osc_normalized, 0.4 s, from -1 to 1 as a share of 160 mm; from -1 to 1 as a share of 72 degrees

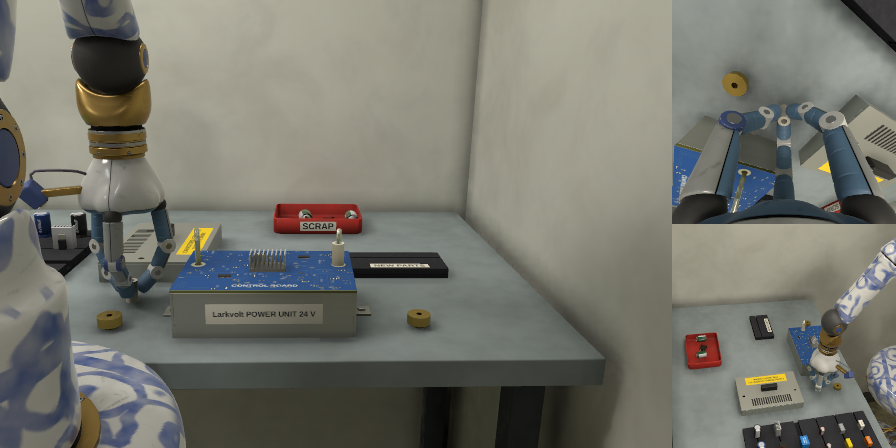R 396 113 27, 1 0 -100, 95 30 1, 8, tips 0 -12 146, 10 5 146, -12 6 146. Base. Camera -151 -278 274, 93 25 -26, 26 -97 2

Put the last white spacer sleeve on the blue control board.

[0.025, -0.127, 0.407, 0.000, 0.000, 0.000, 1.00, 0.000, 0.000, 0.000, 0.000, 0.000, 0.000, 0.000, 0.000, 0.000, 0.000, 0.000, 0.000]
